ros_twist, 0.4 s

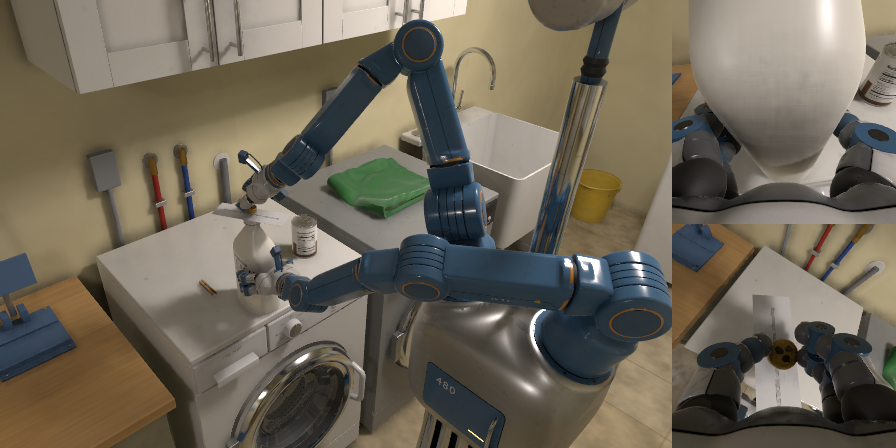R 259 -585 322, 15 -73 -67, -90 -38 22, 21, tips 0 -22 115, 15 19 116, -15 24 118. L 259 -550 116, -10 -95 -31, -99 10 1, 80, tips 0 52 116, 15 -52 118, -15 -51 117. Camera 847 340 932, -58 -62 -54, -74 68 2

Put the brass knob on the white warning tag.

right_twist: {linear: {x: -0.001, y: 0.002, z: -0.021}, angular: {x: 0.00, y: 0.00, z: 0.00}}
right_gripper: {position: 0.006}
right_thumb: {thumb_x: 0.000, thumb_y: 0.000, thumb_z: 0.000}
right_index: {index_x: 0.000, index_y: 0.000, index_z: 0.000}
right_middle: {middle_x: 0.000, middle_y: 0.000, middle_z: 0.000}
left_twist: {linear: {x: 0.000, y: 0.000, z: 0.000}, angular: {x: 0.00, y: 0.00, z: 0.00}}
left_gripper: {position: 0.066}
left_thumb: {thumb_x: 0.000, thumb_y: 0.000, thumb_z: 0.000}
left_index: {index_x: 0.000, index_y: 0.000, index_z: 0.000}
left_middle: {middle_x: 0.000, middle_y: 0.000, middle_z: 0.000}
